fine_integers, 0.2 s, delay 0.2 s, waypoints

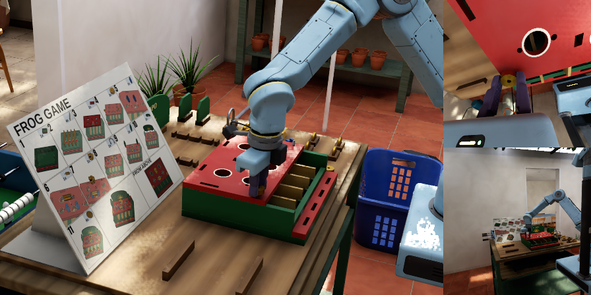R 466 308 113, 0 0 -100, -16 -99 0, 25. Camera 147 1438 730, 31 -85 -42, -93 -36 5
46634,30832,11318,31295,-2594,57,2545

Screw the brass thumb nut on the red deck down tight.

46306,31000,11318,30501,-7467,62,15
